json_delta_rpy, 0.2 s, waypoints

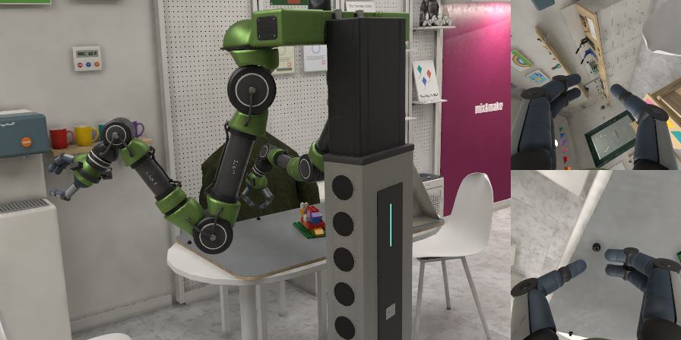R 668 -399 791, -1 -1 -100, -94 -35 1, 24, tips 0 -21 129, 12 20 130, -12 20 130. L 491 550 1113, 91 28 -29, -39 38 -84, 43, tips 0 31 145, 12 -29 146, -12 -29 146. Base. Camera -913 1263 1422, 68 -71 -20, -73 -68 -4

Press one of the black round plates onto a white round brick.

{"right": {"position": {"x": 1.0, "y": -0.4, "z": -6.0}, "rotation": {"roll": 0.0, "pitch": -0.4, "yaw": 0.6}, "thumb": {"thumb_x": 0.0, "thumb_y": -0.4, "thumb_z": -0.2}, "index": {"index_x": 0.0, "index_y": 0.1, "index_z": -0.1}, "middle": {"middle_x": 0.0, "middle_y": 0.4, "middle_z": -0.1}}, "left": {"position": {"x": -0.2, "y": 0.1, "z": 0.0}, "thumb": {"thumb_x": 0.0, "thumb_y": -0.3, "thumb_z": 0.2}, "index": {"index_x": 0.0, "index_y": -0.3, "index_z": 0.1}, "middle": {"middle_x": 0.0, "middle_y": -0.3, "middle_z": 0.1}}, "base": {"forward": 0.0, "left": -0.1, "turn_left": 0.0}}
